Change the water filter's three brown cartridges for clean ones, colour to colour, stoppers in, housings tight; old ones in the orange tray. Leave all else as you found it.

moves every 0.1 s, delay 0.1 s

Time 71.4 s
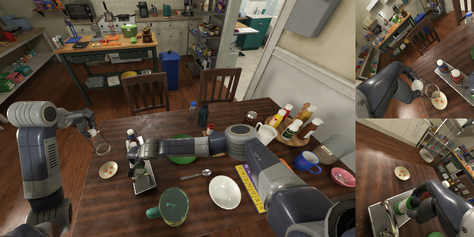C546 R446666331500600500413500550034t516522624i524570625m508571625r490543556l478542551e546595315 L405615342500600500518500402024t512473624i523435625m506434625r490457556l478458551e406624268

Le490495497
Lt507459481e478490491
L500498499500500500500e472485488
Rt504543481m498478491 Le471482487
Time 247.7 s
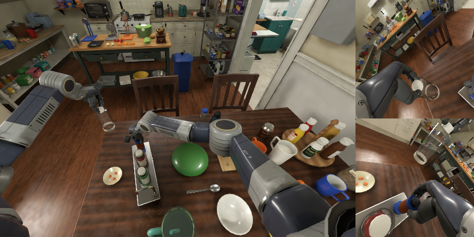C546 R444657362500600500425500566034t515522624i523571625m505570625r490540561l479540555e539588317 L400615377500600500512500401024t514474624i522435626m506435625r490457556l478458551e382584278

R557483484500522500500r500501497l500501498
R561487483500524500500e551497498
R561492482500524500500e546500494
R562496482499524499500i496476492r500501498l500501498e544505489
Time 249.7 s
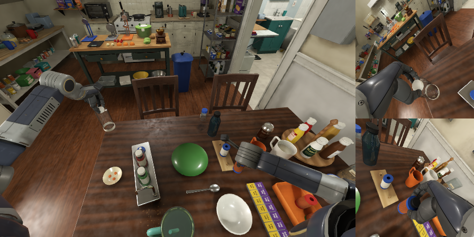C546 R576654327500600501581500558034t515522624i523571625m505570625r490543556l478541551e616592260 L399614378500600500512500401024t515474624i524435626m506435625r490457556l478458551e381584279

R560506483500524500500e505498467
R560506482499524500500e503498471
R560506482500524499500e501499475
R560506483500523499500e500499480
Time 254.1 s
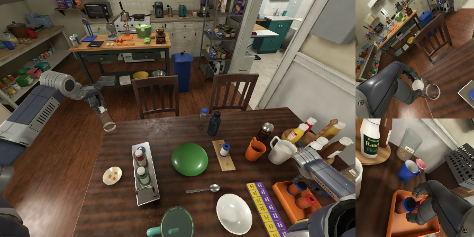C546 R642672310501600500596499472051t515513625i524580626m506579626r490541564l478540557e615597243 L399614378500600500512500401024t516474624i525435626m507435625r490457556l478458551e381584279

Rr500500502
hold
Rr500500502l501500501 Lt507459481m498521489
hold
Rt500504500i500495500m500495500
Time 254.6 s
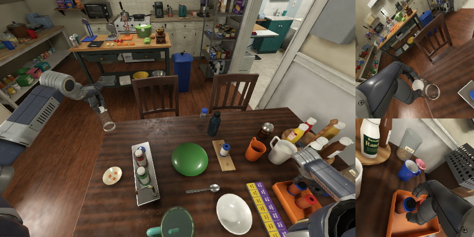C546 R642672310501600500596499472051t515514625i524580626m506579626r490541566l479540559e615597243 L399614378500600500512500401023t517474624i525435626m504437625r490457556l478458551e381584279

R500499500500499500500t500512500i500488500m500487500 Li495524490m501519491
R500499501t500512500i500487500m500487500
Rt500512499i500487499m500486499l500499501
Rt500510499i500493499m500493499 Lt501458481m502517492
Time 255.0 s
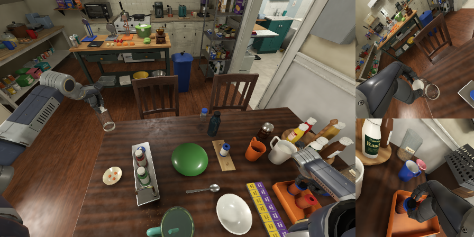C546 R642672311501600500596499472025t515526625i524566626m506565626r490541566l479539559e615597243 L399614378500600500512500401023t520474624i522434626m503438624r490457556l478458551e381584279

Rt500503500i500494500m500495500
Rt501514496i499493498m500493497r500500498l500500499
R499500500501501500500t503529488i497485495m499485493r500500497l501500497 Lt498459481m502517491
Rt505541479i496480491m499480489
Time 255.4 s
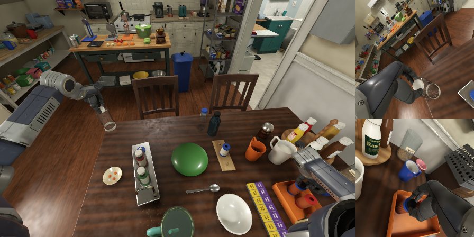C546 R642672311501600500596499472019t515528624i524563625m506562625r490541565l478539559e615597243 L399614378500600500512500401023t520474624i522434626m504437625r490457556l478458551e381584279

Rt505540480r500500497l501501497
R500498499t505541480i497477491m498478489r500500497l501501497 Lt499459481m499519489
R498489500500499500500m495477488
R493479503500497500500t506539481i496479491r500500497l500500498e505489501
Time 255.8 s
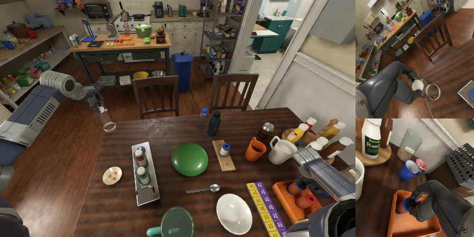C546 R641670311501600500596499472016t514530624i528562625m506561625r490540561l479540555e615596243 L399614378500600500512500401024t513473624i522435626m505435625r490457556l478458551e381584279

R480476513500492500500t506534485i493481493m499482491l500500498e505488506
R467478522500487500500t505529488i492485494m496484492r500501497l500500498e504491513 Lt506460482m500522489
R459479528500484500500t505524491i494487495m497486493r500501497l500501498e503493519
R455480530500482500500t505521493i496487495m501490495e502494523
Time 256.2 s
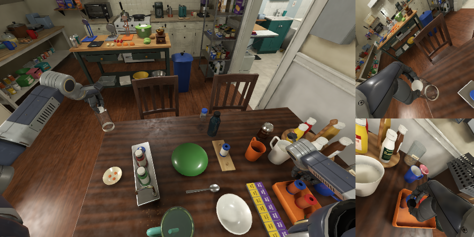C546 R629661320501600500599499489017t515530624i524564626m505561625r490541558l479540553e617592248 L399615378500600500512500401024t512473624i522435626m505435625r490457556l478458551e381584279

R453483532500482500500r500501498l500501499e500496528
R452488532500482501500t502522492i497484494m501489495l500501499e497498532
R452494532500482501500t501527490i497482494m500488495r500501499e495499534
R452497532500482500500t502532487i496480493m500485493r500501499e492501537
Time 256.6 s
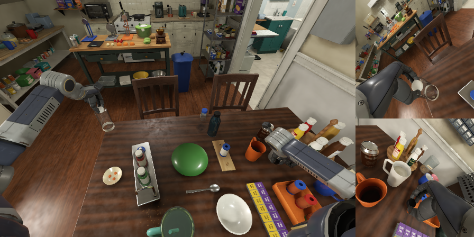C546 R607655335500600500598500517018t518530624i525564626m506561625r490542556l478541551e616591261 L399615378500600500512500401024t512473624i522435626m505435625r490457556l478458551e381584279

R451499533500482500500t502535485i496478492m499484492e489502538
R451499533501483500500t502534485e486502538
R452500533501483500500t502532486i496479492m500484492e484501537
R452501532500482501500t502530487i495480492m501486493e482501536
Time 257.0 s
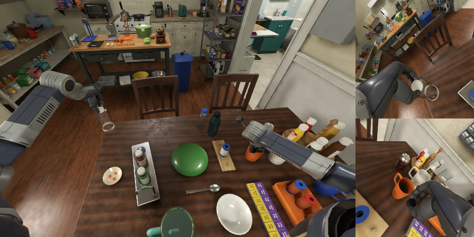C546 R586655350501600500590499543017t516530624i526564626m504560625r490543556l478541551e610591277 L400615378500600500512500401024t512473624i522435626m505435625r490457556l478458551e381584278

R453505531500482501500t502528489i495481493m501487494e480502534 Lt508460482
R457509529500484500500t501526490i496482493m501488494e478503532
R469515520501488500500t501525491i497483494e481506522
R482518511501493501500t501524492m501489495e487508511
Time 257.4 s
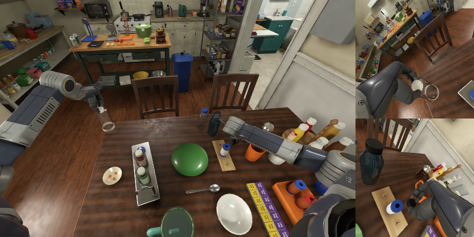C546 R567660362501600500578500563018t516530624i525564626m506561625r490543556l478541551e602592290 L400615378500600500512500401024t514474624i522435626m505435625r490457556l478458551e381584278

R493511503t501523492i497484494m500489495
R499503499t501522492m500490495
Rt501521493i496486495m500491496
Rt501523492i496485495m500490495
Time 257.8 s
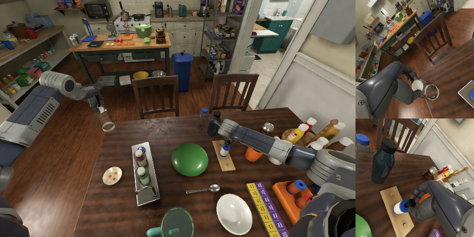C546 R565663363500600500576500565018t516529624i525563626m506561625r490543556l478541551e600594291 L400615378500600500512500401024t514474624i522435626m505435625r490457556l478458551e381584278

Rt502526490i496484494m500489494
Rt502527490i496483494m500488494
Rt502528490
R501499499t502529489i496482493m499486494
hold
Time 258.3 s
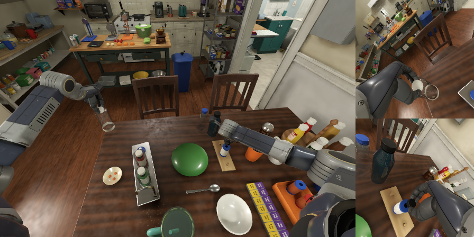C546 R565663363500600500576500565018t515529624i525563626m506561625r490543556l478541551e600594291 L400615378500600500512500401024t514474624i522435626m505435625r490457556l478458551e381584278

Lt505459482m500520490
hold
Rt503527490m501488494
hold
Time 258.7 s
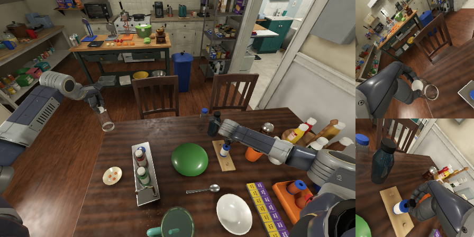C546 R566663363500600500576500565017t515529624i524563626m505560625r490543556l478541551e600594291 L400615378500600500512500401024t514474624i522435626m503436625r490457556l478458551e381584278

R501500499
hold
hold
R500499499t502526490i497483493m500488494
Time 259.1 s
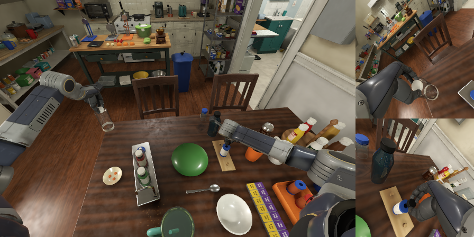C546 R566663363500600500576500565018t515529624i524563626m506561626r490543556l478541551e600594291 L400615378500600500512500401024t514474624i522435626m503436624r490457556l478458551e381584278

Lt504459482m502519491
R500505499
R501515499
R501519498t502529489i496483494
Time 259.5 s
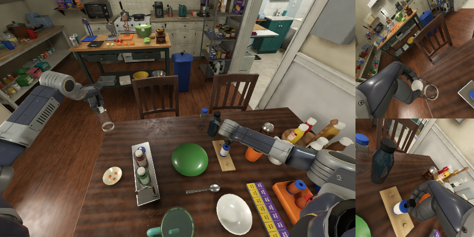C546 R566665363500600500576500565018t515529624i525563625m506561625r490543556l478541551e599596290 L400615378500600500512500401024t513474624i522435626m503435625r490457556l478458551e381584278

R501517499
R500511499
hold
hold
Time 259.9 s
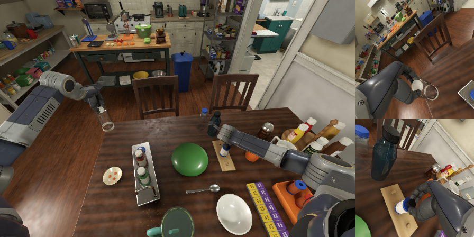C546 R566671363500600500576500565018t515529624i525563625m506561625r490543556l478541551e598598290 L400615378500600500512500401024t513474624i522435626m503435625r490457556l478458551e381584278

R501500499t502521493i497486495m500490496
Rt501507499i499495499m500497499
Rt500499500i500501500m500501500
Rt500498500i500502500m500502500 Lt504459481
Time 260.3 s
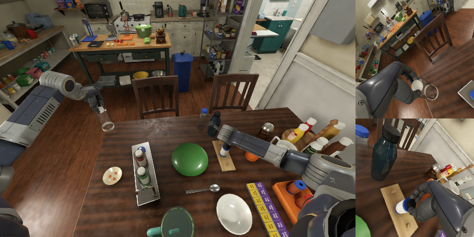C546 R566671363500600500576500565019t515528624i525563626m506561625r490543556l478541551e598598290 L400615378500600500512500401024t513474624i522435626m503435625r490457556l478458551e381584278

R500500499t500498500i500503500m500504500
Rt500497500i500504500m500505500
Rt500489500i499512500m500514500r500500503l500500503
Rt500487500i499515500m500516500r500499504l500499503
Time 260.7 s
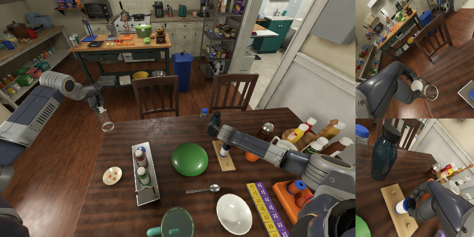C546 R566671363500600500576500565027t515525624i525568626m506566625r490543556l478541551e598598290 L400615378500600500512500401024t512474624i522435626m503435625r490457556l478458551e381584278

Ri499511500r500498507l501498506
Rr500499504l500499503
Rr499500504l500500503
Rr500500502l500500502
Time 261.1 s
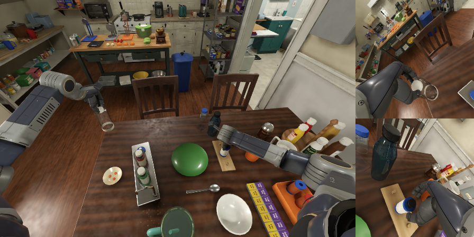C546 R566671363500600500576500565053t514513624i524581626m506581626r490541562l478540556e598598290 L400615378500600500512500401024t512474624i522435626m503435625r490457556l478458551e381584278

R500501499r500500502
R499508499r500500502e496501504
R498514500l501500501e494503505
R499510500r500499501
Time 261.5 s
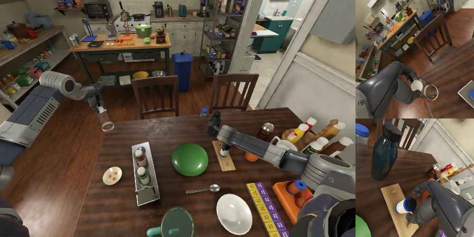C546 R566674363500600500576500565053t514513624i524581626m506581626r490541565l478540558e597599291 L400615378500600500512500401024t511474624i522435626m503435625r490457556l478458551e381584278

Rr500499501
R501500499l500499501
hold
Rt501504500i499495500m500496500
R500499499500499500500t501512500i499487500m500488500
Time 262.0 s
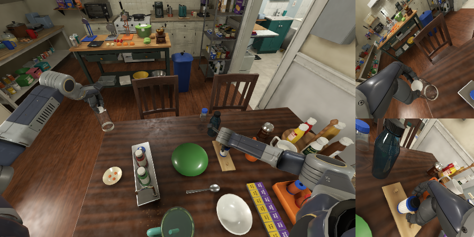C546 R566676363500600500576500565053t514513624i524581626m506581626r490540566l478539560e597599291 L400615378500600500512500401024t511474624i522435626m503435625r490457556l478458551e381584278

Rt500512500m500488500
Rt500511500i500493500m500489500
Rt500506499i500494499m500497499
Rt502524493i499486496m500490495r500500497l501501498
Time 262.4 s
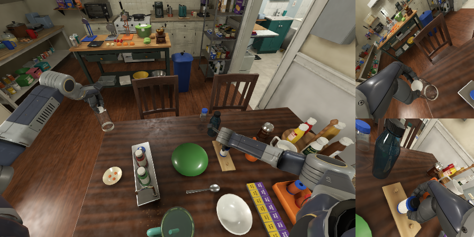C546 R566675363500600500576500565037t515519625i524572626m506571627r490540566l478539560e597599291 L400615378500600500512500401024t511474624i522435626m503435625r490457556l478458551e381584278

Rt504539485i497478493m500482492
Rt505544481i497476492m499480491r500500497l501500497
R500498499t506545481i497475491m499478491r500500497l501500497 Li499525489
R500488499i497474491r500500497
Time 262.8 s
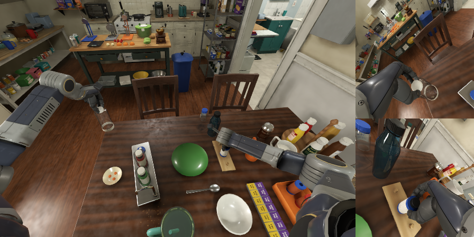C546 R565676363500600500576500565034t515522624i524570626m506570625r490540563l479539557e597599291 L400615378500600500512500401023t511474624i522435626m503435625r490457556l478458551e381584278

R497478499r500500497l500500498
R484477499500494500500t506544481r500500497l500500498 Lt509459481i494519492
R468480499500487500500t506542482i496476492m499480492l500500498e496490511 Li493517493m501521490
R455481500500481500500t505541483r500501497l500501498e492489516 Lt512460482
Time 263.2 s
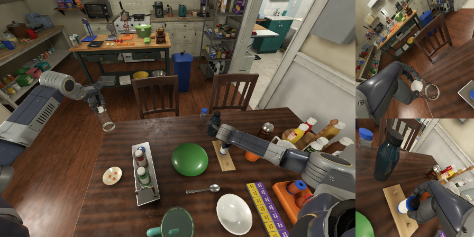C546 R560668363500600500571500570034t515521624i525570626m506570625r490540560l479539554e597596293 L399614378500600500512500401021t508473623i528440624m504434625r490457556l478458551e381584278

R447482500500478500500t505540484i496477492m499481492l500501498e488490518 Lt512460481i493519492
R444482499500477500500m500481493e484491520
R443482499500476500500r500501499l500501499e482492520
R443482499500476500500t505541483i497476492l500501499e481491520 Li496523490
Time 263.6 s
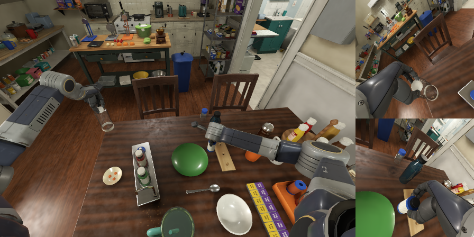C546 R537660363500600500544500590034t515521624i524570626m506570625r490541557l478541552e591592301 L400615378500600500512500401022t512473624i523436625m502435625r490457556l478458551e381584278

R444482500501477500500e479490520
R444483500500477501500t505540484r499501499e477489520
R443485499500476501500e474490519 Lt506460481i499526489
R443487499500476501500e472493517
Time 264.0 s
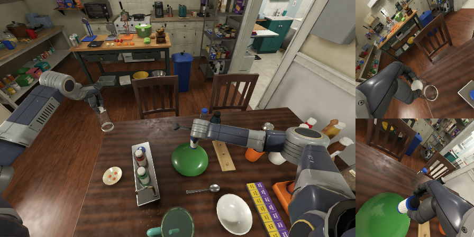C546 R511652364500600500509500600034t515521624i524570626m507570625r490542556l478541551e581587310 L400615378500600500512500401023t516473624i520435625m501436624r490457556l478458551e381584278

R443491499500477500500e468493517 Lt503460481m504519491
R442494500500477500500e467494515
R441497500500476501500e464496513
R442498499501477501500t505539485i497477493r500501500e461497511 Lt500460481
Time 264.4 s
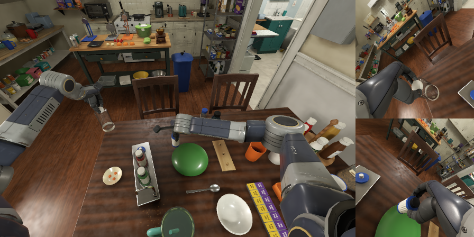C546 R485649364501600499472501596034t515521624i524570626m507570625r490542556l478541551e566584317 L400615378500600500512500401023t517474624i519434625m502436625r490457556l478458551e381584278

R442498499501477501500e460498508
R442500499500476501500e456498506
R443502500500477501500e454501502
R445505500500478501500e451505498 Lt500459481
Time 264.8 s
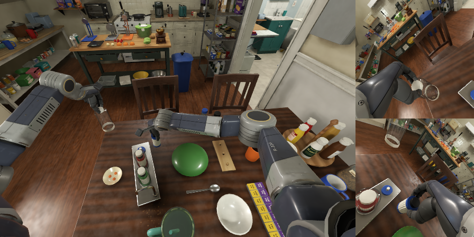C546 R459650363501600500440501580034t516521624i524571626m507570625r490543556l478541551e546583319 L400615378500600500512500401023t516474624i518435625m503436625r490457556l478458551e382584278

R451511499500479501500t504538486m499482493e452510493
R467516499501486501500e464513491
R485519499501493501500e478513492 Lt501460481
R497513500
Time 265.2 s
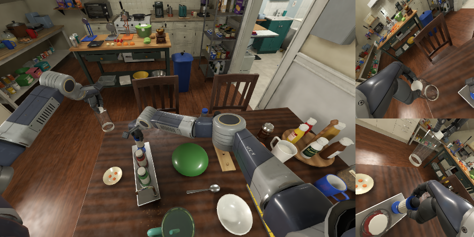C546 R440655363500600500421500562034t516521624i524571626m506570625r490543556l478541551e531587316 L400615378500600500512500401024t513474624i518435625m503435625r490457556l478458551e382584278

R502504500
hold
hold
hold
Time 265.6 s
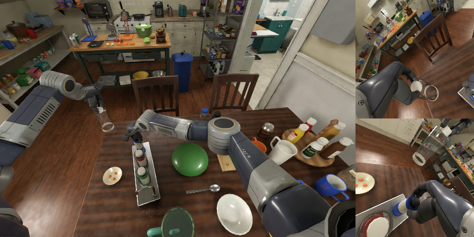C546 R439658364499600500421500561034t516521624i524571626m506570625r490543556l478541551e530588316 L400615378500600500512500401024t508475623i519437625m503435625r490457556l478458551e382584278

Li502523491
hold
R502498498 Lt510459482i499521491
Lt513459482i496516493m500522489
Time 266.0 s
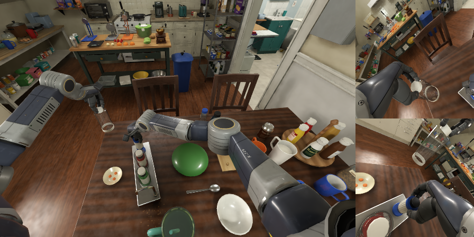C546 R439658364500600500421500561034t516521624i524571626m506570625r490543556l478542551e530588316 L400615378500600500512500401021t504473622i526441624m505434625r490457556l478458551e382584278

hold
Lt516459483i497517493
hold
R502502498 Lt514459481i495517492
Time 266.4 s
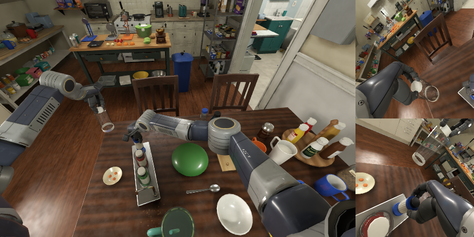C546 R439657364500600500421500561034t516521624i524571626m506570625r490543556l478541551e530588316 L400615378500600500512500401021t507474623i526440625m503435625r490457556l478458551e382584278

R502509499
R502513499
R502511499 Lt511459482i495521491
R502510499
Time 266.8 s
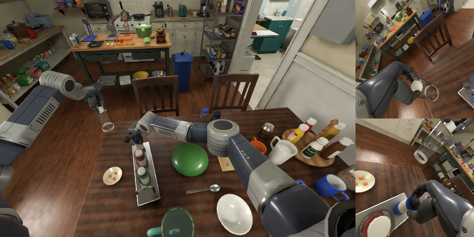C546 R440662364500600500421500561034t516521624i524571626m506570625r490543556l478541551e529591314 L400615378500600500512500401022t511474623i525438625m503435625r490457556l478458551e382584278

R501510498
R501507498
R501503498
hold
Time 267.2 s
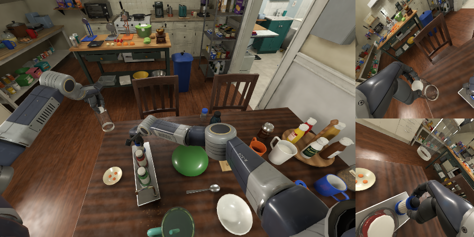C546 R440666364499600500421500561034t516521624i524571626m506570625r490543556l478541551e528593313 L400615378500600500512500401023t515475624i525437625m503437624r490457556l478458551e382584278

R502500498 Lt505458481i495523490m502519491
hold
Rt502520495i498488497m500491497
R501500498500499500500t500499500i500499500m500499500
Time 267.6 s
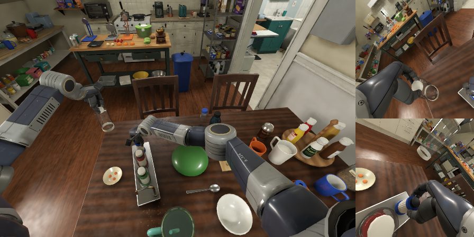C546 R440666364499600500421500561034t516521624i524571626m506570625r490543556l478541551e528593313 L400615378500600500512500401023t515475624i521436625m503437625r490457556l478458551e382584278

Rt500499500i500501500m500501500
Rt500498500i500503500m500503500
R502493498500501500500t500498500i500504500m500504500
R502480499t500494500i500507500m500508500r500499502l500499501
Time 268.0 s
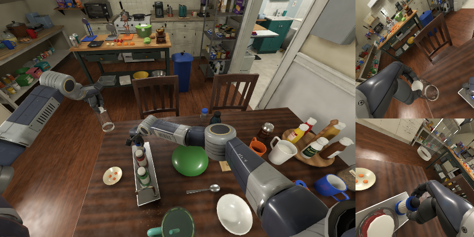C546 R440666364500600500420500560040t516518625i524573626m506573626r490543556l478541551e529592314 L400615378500600500512500401023t515475624i521436625m502437625r490457556l478458551e382584278

R509470498500501500500t500491500i500510500m500511500r500499504l501497503e516484509 L509498496500496500500t503458481
R524469494500503500500t500494500i500507500m500508500l501498505e532482512 L523498491500490500500
R538471491500505500500m500503500r500499506e544484511 L538499487500485501500
R547472489500506500500r500499505l500500502 L550500484499480501500
